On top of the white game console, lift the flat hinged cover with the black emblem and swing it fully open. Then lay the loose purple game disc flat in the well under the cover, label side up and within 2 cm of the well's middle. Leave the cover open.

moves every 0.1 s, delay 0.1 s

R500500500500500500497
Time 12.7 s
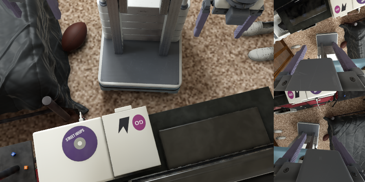C573 R445640338500600500400500504080e464565408 L547640326500600500400500504080e555566399

R502504499499501498500
R506511497498502495493
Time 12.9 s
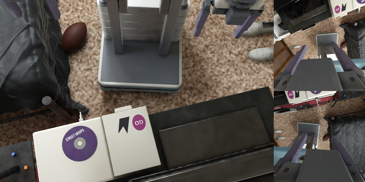C573 R445641338500600500400500504077e464565408 L547640326500600500400500504080e555566399

R511522495497503491500
R515532492496505487493
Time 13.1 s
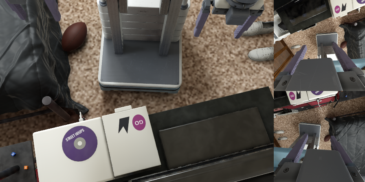C573 R446643338504600499400504505070e464565408 L547640326500600500400500504080e555566399

R519540490495506483500
R522545488494507481492
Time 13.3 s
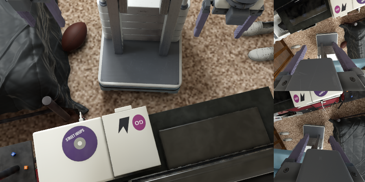C573 R449649336512599496401512508063e463565406 L547640326500600500400500504080e555566399

R523547488493507480500
R523547487493507480493
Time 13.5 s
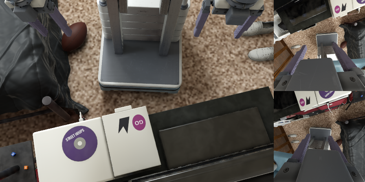C573 R453657334524597492404525511055e462566403 L547640326500600500400500504080e555566399

R523546487493507480500
R522546487493508480492
